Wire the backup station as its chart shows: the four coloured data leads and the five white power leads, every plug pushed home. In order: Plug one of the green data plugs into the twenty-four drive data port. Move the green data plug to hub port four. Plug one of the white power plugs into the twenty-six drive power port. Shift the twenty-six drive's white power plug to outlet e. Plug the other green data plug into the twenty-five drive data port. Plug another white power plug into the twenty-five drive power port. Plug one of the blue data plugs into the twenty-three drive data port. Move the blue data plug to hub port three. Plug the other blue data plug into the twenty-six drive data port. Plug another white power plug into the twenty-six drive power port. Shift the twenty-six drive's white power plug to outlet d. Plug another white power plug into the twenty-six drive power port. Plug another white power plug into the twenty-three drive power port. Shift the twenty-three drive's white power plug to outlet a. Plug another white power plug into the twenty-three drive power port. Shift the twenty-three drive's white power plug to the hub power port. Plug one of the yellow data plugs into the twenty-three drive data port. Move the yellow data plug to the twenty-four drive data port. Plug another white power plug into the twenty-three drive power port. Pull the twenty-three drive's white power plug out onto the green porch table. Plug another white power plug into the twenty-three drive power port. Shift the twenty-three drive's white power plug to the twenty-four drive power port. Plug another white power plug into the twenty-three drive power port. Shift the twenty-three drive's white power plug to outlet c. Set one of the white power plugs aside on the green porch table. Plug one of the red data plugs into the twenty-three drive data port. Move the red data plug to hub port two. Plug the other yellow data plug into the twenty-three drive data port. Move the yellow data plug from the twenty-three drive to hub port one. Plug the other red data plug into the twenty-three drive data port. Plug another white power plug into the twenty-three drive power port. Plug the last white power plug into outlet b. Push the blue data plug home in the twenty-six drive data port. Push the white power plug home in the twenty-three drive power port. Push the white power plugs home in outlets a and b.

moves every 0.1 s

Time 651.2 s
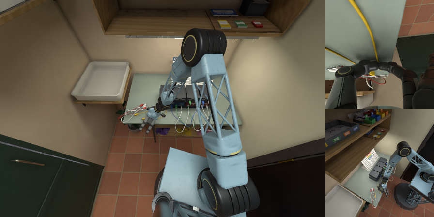C557 R464720370445584500486491401000t500487658i530626655m500504658r470626655e533554348

R500505500
R500505499
R500505499
R500500500
hold
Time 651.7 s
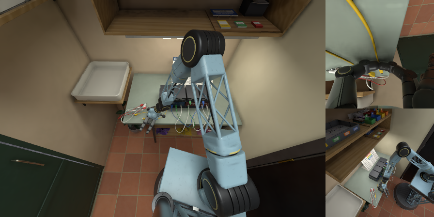C557 R464721370445584501486491401000t500487658i530626655m500504658r470626655e533555349

hold
hold
hold
hold
R500500499t500499500i500499501m500508503r500498502
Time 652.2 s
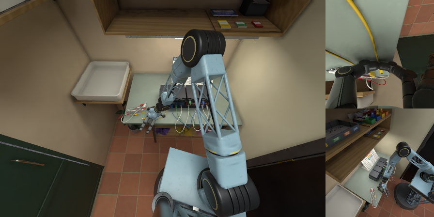C557 R464721370445584501486491401000t500487658i530626655m500504658r470626655e533555349

Rt500495499m500514503
Rt500490499m500520503r500499501
R500500500t500488500m500520502
Rt500491500m500511500
Rm500502500
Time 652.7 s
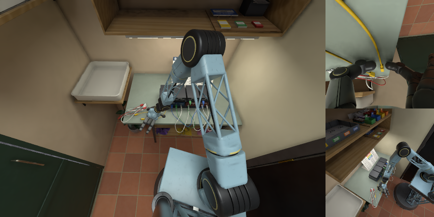C557 R464721370445584500486491401022t500479657i530625656m500524660r470625657e533555348

Rt500496501m500497500
Rt500498501
Rt500499501
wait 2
Rt500500501
R500497500
